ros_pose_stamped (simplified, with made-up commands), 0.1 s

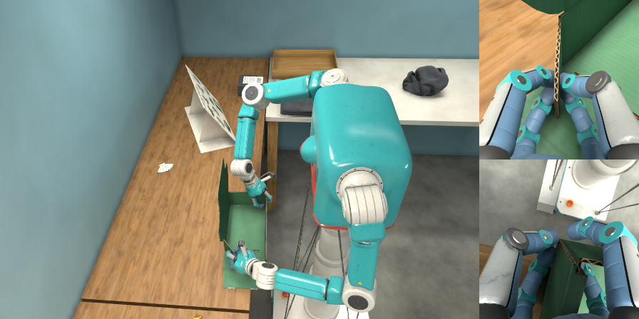R 285 -141 843, -42 -2 -91, 44 87 -22, 15, tips 0 -10 122, 19 0 121, 0 19 120, -12 0 121. L 395 142 863, 62 -66 -42, -32 -70 63, 0, tips 0 5 121, 8 0 121, 0 -8 122, -7 0 122. Base. Camera 249 984 2102, 9 -74 -67, -100 -8 -4
right_pose: {position: {x: 0.2853, y: -0.1409, z: 0.8428}, orientation: {x: -0.245, y: -0.945, z: 0.064, w: 0.208}}
right_gripper: {position: 0.0152}
right_thumb: {thumb_x: 0.0000, thumb_y: -0.0098, thumb_z: 0.1221}
right_index: {index_x: 0.0191, index_y: 0.0000, index_z: 0.1215}
right_middle: {middle_x: 0.0000, middle_y: 0.0188, middle_z: 0.1199}
right_ring: {ring_x: -0.0124, ring_y: 0.0000, ring_z: 0.1207}
left_pose: {position: {x: 0.3951, y: 0.1420, z: 0.8631}, orientation: {x: 0.843, y: -0.018, z: 0.376, w: 0.384}}
left_gripper: {position: 0.0000}
left_thumb: {thumb_x: 0.0000, thumb_y: 0.0053, thumb_z: 0.1207}
left_index: {index_x: 0.0084, index_y: 0.0000, index_z: 0.1213}
left_middle: {middle_x: 0.0000, middle_y: -0.0081, middle_z: 0.1217}
left_ring: {ring_x: -0.0069, ring_y: 0.0000, ring_z: 0.1223}
base: {forward: 0.0000, left: 0.0000, turn_left: 0.000}

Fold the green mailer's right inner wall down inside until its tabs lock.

right_pose: {position: {x: 0.2858, y: -0.1407, z: 0.8370}, orientation: {x: -0.241, y: -0.943, z: 0.075, w: 0.219}}
right_gripper: {position: 0.0194}
right_thumb: {thumb_x: 0.0000, thumb_y: -0.0074, thumb_z: 0.1239}
right_index: {index_x: 0.0229, index_y: 0.0000, index_z: 0.1233}
right_middle: {middle_x: 0.0000, middle_y: 0.0253, middle_z: 0.1236}
right_ring: {ring_x: -0.0169, ring_y: 0.0000, ring_z: 0.1232}
left_pose: {position: {x: 0.3952, y: 0.1420, z: 0.8590}, orientation: {x: 0.846, y: -0.019, z: 0.372, w: 0.383}}
left_thumb: {thumb_x: 0.0000, thumb_y: -0.0168, thumb_z: 0.1030}
left_index: {index_x: -0.0233, index_y: 0.0000, index_z: 0.0937}
left_middle: {middle_x: 0.0000, middle_y: 0.0237, middle_z: 0.0927}
left_ring: {ring_x: 0.0262, ring_y: 0.0000, ring_z: 0.0907}
